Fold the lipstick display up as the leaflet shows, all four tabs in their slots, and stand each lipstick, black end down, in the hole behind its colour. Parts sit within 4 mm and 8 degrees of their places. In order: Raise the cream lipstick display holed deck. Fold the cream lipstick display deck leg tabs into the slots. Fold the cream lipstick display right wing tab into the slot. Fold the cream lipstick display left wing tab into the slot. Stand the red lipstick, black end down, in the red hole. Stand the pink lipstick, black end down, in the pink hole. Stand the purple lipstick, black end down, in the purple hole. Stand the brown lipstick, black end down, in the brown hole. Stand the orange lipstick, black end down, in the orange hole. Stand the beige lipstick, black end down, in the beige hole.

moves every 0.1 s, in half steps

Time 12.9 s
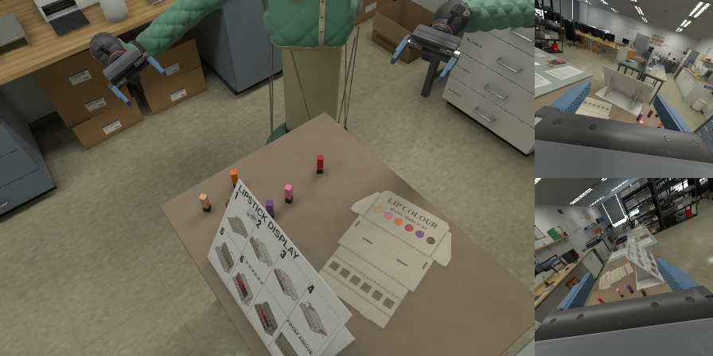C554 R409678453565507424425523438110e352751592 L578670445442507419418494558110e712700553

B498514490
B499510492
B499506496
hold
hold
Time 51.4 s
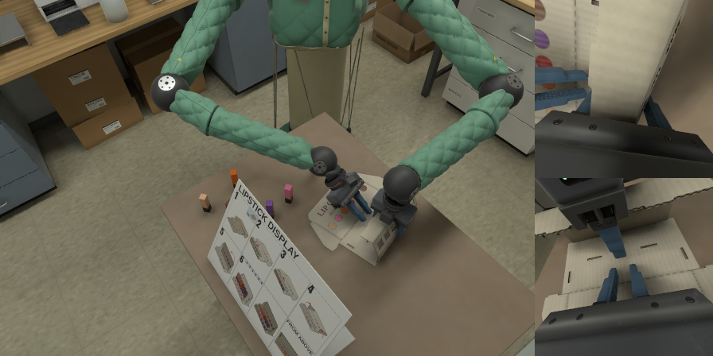C554 R554772404559565451436500423022e411707485 L567771394500600499577499436065e658723482

L494500505500500498500
L494500505500500498492
hold
L493498507502500504500
hold
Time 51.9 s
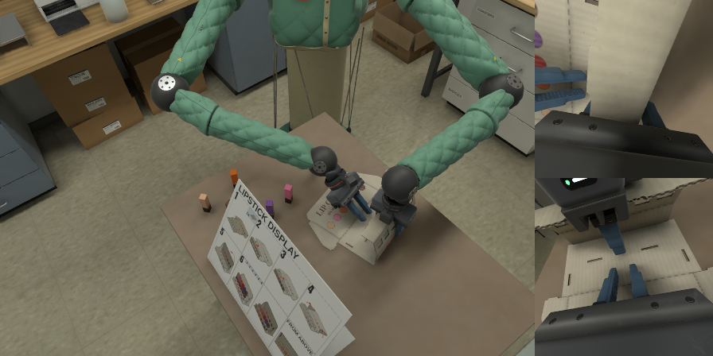C554 R554772404559565451436500423022e411707485 L567771394501600498577498436052e658723481

L493500507502502502496
L491506507
L491510509500502500500
L491516509500502498500
L491520507
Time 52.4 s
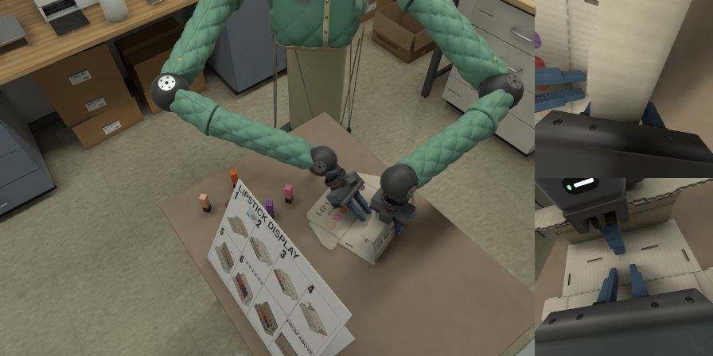C554 R554772404559565451436500423022e411707485 L567771394504600497577495436051e658723481

L491520507502500502500
hold
hold
hold
L491500507507502507500
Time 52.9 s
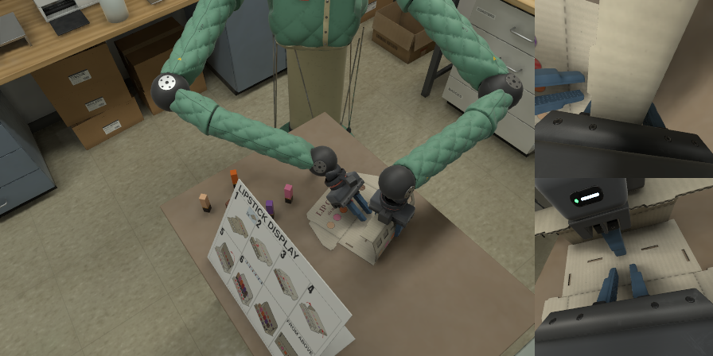C554 R554772404559565451436500423022e411707485 L567772394504600496577494437051e658724481

L493490507509502509500
L491488509
L489492509
L489500509500500500500
L493508507498500498500
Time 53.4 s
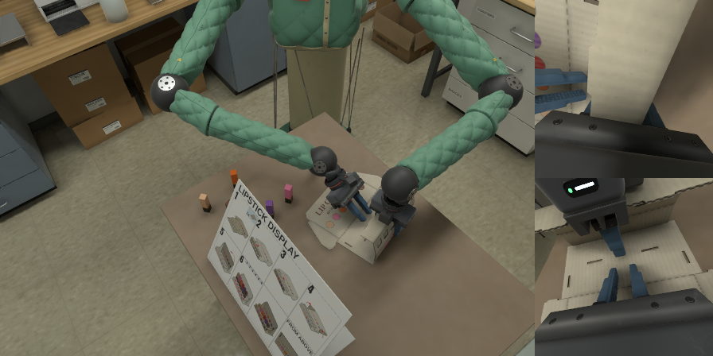C554 R554772404559565451436500423022e411707485 L567772394501600499577498436051e658724482

L492512505498500496500
L492518505498500496500
L492518505
hold
hold
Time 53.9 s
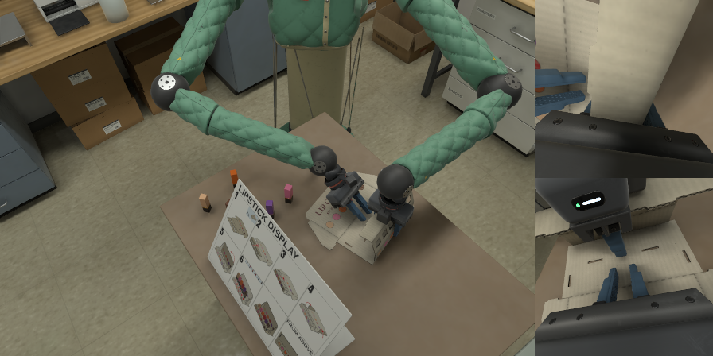C554 R554772404559565451436500423022e411707485 L567772394505600495577493437051e657724481

R493528507 L489502511511500511513
R487528513 L485488513518500520521
L483480516520500522500
R493528509 L489474511518500522516
R499528506505498506500 L491470509518500522500
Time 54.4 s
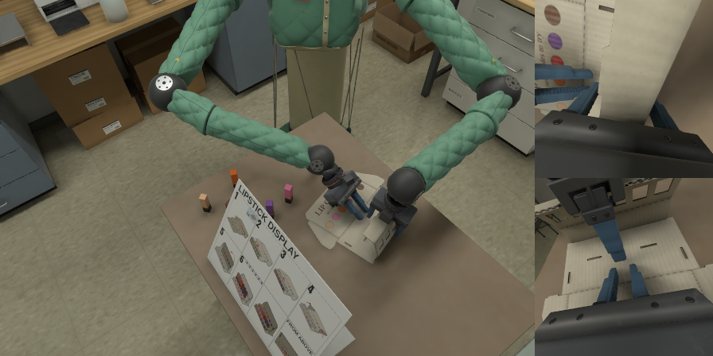C554 R552772405559565451436500423022e409708486 L565769396489599509576514437081e658725482

L493470507518500522507
L493470507520500524500
L495468507521500526507
L493468507523500526500e487506495
L493470507523500526507
